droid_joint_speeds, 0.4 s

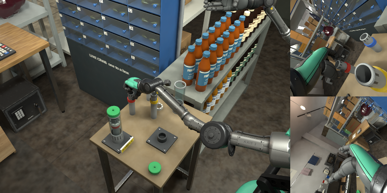R joints 74 34 -29 94 -87 46 -101, 575 -45 574, -8 99 12, 99 9 -6, 96, tips 15 -12 123, 21 106 124, 4 106 125, -13 107 122, -28 104 102. L joints 72 17 -38 39 33 -42 -10, 799 249 140, 33 19 -92, -92 30 -26, 31, tips 15 -23 124, 24 -69 126, 7 -70 125, -10 -40 66, -22 -39 60. Torso joints 245. Camera 102 839 996, 51 -51 -69, -71 -70 -2

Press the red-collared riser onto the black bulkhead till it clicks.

[0.00, 0.00, 0.00, 0.00, 0.00, 0.00, 0.00, 0.00, 0.000, 0.000, 0.000, 0.000, 0.000, 0.000, 0.000, 0.000, 0.000, 0.000, 0.000, 0.000, 0.000, 0.000, 0.000, 0.00, 0.00, 0.00, 0.00, 0.00, 0.00, 0.00, 0.86, 0.000, -0.007, -0.002, 0.000, 0.004, 0.000, 0.000, 0.003, 0.000, 0.000, 0.001, -0.007, 0.001, 0.000, -0.005, 0.000]
